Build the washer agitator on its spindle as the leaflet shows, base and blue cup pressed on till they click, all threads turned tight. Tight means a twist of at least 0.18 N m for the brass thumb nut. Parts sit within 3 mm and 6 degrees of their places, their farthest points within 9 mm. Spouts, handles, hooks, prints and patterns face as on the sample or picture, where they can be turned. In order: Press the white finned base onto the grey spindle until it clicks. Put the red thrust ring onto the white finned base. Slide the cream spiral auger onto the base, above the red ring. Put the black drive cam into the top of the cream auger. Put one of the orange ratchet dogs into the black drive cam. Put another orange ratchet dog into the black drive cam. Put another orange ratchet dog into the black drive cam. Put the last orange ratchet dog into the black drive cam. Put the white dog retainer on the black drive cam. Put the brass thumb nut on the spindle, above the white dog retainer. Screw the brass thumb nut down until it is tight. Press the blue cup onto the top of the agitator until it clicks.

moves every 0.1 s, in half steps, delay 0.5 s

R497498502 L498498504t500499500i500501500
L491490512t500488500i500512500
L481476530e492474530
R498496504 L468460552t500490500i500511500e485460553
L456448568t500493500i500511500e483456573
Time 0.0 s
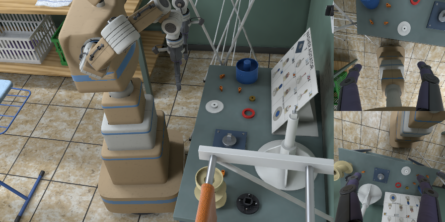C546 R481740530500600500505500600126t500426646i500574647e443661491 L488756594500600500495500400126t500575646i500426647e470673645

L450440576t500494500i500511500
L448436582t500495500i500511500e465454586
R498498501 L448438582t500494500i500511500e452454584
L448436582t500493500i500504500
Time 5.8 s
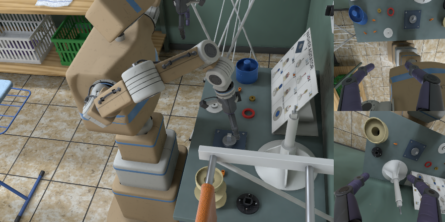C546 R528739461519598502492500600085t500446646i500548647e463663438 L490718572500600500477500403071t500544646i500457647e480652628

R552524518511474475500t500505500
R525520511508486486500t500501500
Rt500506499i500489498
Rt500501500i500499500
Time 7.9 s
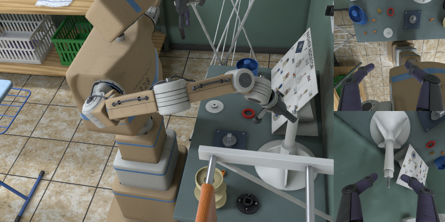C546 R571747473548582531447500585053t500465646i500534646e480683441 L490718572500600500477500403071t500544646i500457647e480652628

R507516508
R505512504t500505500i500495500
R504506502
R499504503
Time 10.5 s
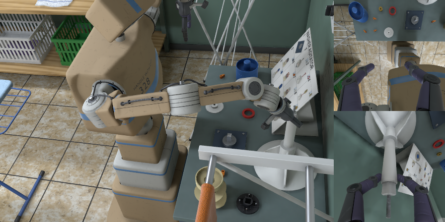C546 R578760478548582530447500585028t500477645i500522646e486694450 L493722571497600501485500401071t500544646i500457647e483653627

R457456525500500500500 L569608492490442518500
R445458533 L570610493489442516500
R434462537 L570608493488442514500
R427466541 L569608492487442513500
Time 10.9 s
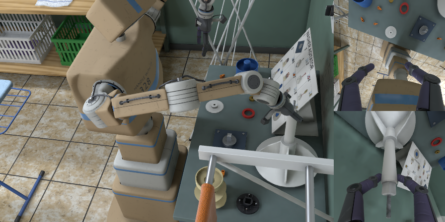C546 R577752479549582530447500585028t500477645i500522646e485690449 L507743569482598497522501402071t500544646i500457647e497663624

R420472545 L569608492484442512500
R414476551 L569610492483444510500
R411480550 L570608493483446507500
R414484546 L569606492482450506500
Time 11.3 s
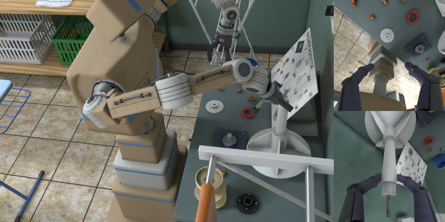C546 R569744484549582530447500585028t500477645i500522646e480681445 L521765567473594481559501419071t500544646i500457647e510681626

R419486543 L567608488483452503500
R427486538 L562606482482454501500
R434486534 L547596477484456500500
R442488532 L526574473486460499500
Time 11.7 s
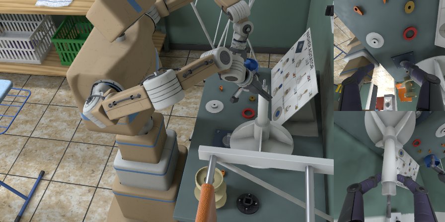C546 R552740494549582530447501585028t500477645i500522646e474673440 L536788565475589461585501448071t500544646i500457647e516700629

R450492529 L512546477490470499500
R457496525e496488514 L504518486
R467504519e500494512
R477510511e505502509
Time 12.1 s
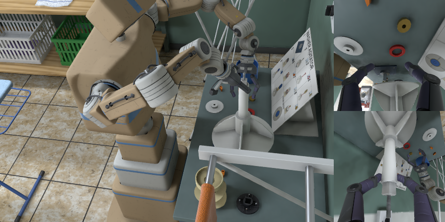C546 R537738503549582530447500585028t500477645i500522646e470669438 L550811562487582444598501478071t500544646i500457647e517720628

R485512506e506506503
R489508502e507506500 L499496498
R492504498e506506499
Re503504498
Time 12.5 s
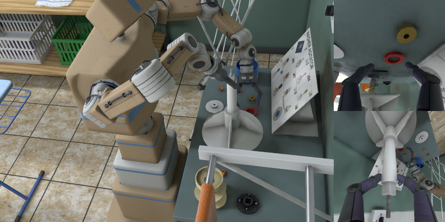C546 R528737509549582530447500585028t500477645i500522646e468666441 L552820558496579439600501494071t500544646i500457647e515731627

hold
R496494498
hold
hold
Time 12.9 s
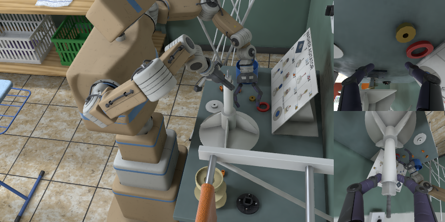C546 R525741511549582530447500585028t500477645i500522646e469666442 L553819558496579439600500495071t500544646i500457647e515731627

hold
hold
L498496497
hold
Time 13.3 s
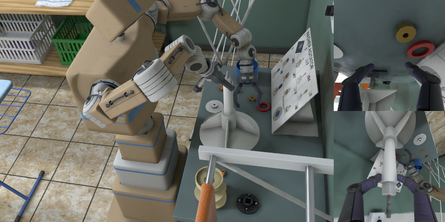C546 R525741510549582530447500585028t500477645i500522646e469666442 L553820558496579439600500495071t500544646i500457647e515731627

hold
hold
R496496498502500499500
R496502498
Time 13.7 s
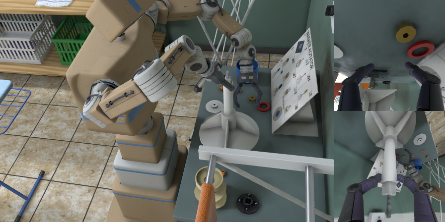C546 R525741510549582530447500585028t500477645i500522646e469666442 L553820558496579439600500495071t500544646i500457647e515731627

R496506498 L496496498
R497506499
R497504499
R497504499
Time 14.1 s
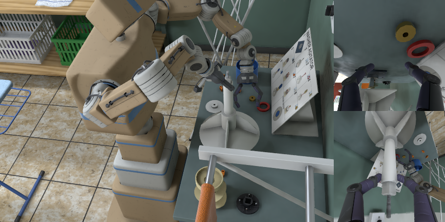C546 R525741510549582530447500585028t500477645i500522646e469666442 L553819558496579439600500495071t500544646i500457647e515731627

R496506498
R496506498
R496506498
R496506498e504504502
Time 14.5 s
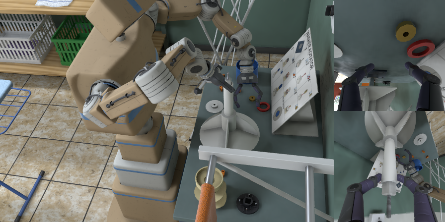C546 R525743510549582531447500585028t500477645i500522646e470668441 L553819558496579439600500495071t500544646i500457647e515731627

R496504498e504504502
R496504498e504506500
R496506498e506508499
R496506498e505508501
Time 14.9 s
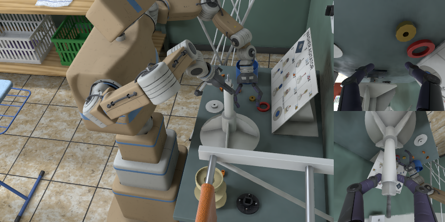C546 R525746510549582531447500585028t500477645i500522646e471669441 L553819558496579439600500495071t500544646i500457647e515731627

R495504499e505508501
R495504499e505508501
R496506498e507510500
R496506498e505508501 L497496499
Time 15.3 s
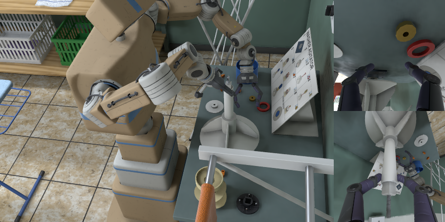C546 R526748510549582531447500585028t500477645i500522646e472670441 L553819558496579439600500495071t500544646i500457647e515731627

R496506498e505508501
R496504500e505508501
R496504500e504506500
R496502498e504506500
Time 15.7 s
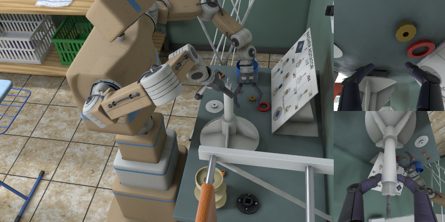C546 R525750510549582531447500585028t500477645i500522646e473671442 L553819558496579439600500495071t500544646i500457647e515731627

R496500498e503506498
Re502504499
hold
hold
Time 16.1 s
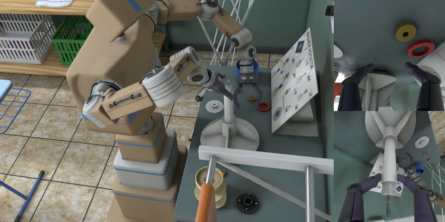C546 R525753510549582531447500585028t500477645i500522646e474672442 L553819558496579439600500495071t500544646i500457647e515731627

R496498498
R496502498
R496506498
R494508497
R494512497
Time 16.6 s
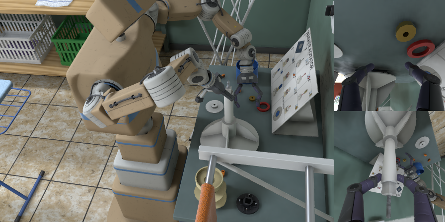C546 R526754510549582531447500585028t500477645i500522646e474673442 L553819558496579439600500495071t500544646i500457647e515731627

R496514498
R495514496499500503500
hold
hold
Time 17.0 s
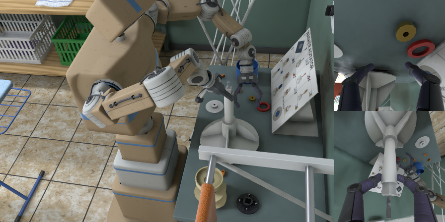C546 R526754511549581531447500585028t500477645i500522645e475673442 L553819558496579439600500495071t500544646i500457647e515731627

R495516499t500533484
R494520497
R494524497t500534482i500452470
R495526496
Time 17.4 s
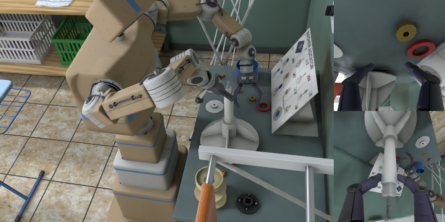C546 R526754511550581532447499585028t500477645i500522645e475674442 L552819558496579439600500495071t500544646i500457647e515731627

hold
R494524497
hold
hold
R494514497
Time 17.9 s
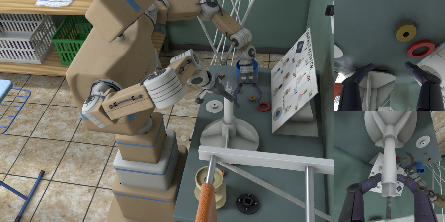C546 R526755511550581532447499585028t500477644i500522645e475674441 L552819558496579439600500495071t500544646i500457647e515731627

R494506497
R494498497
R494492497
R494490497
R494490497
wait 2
